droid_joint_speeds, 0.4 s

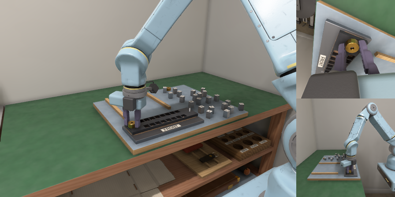R joints 8 35 36 119 -45 43 -86, 469 146 60, 0 0 -100, 81 59 0, 25. Torso joints 525. Camera -37 391 363, 81 -46 -37, -50 -87 0

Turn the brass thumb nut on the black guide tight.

[-0.40, -0.11, -0.48, -0.01, 0.51, -0.15, 1.73, 0.76, 0.000]
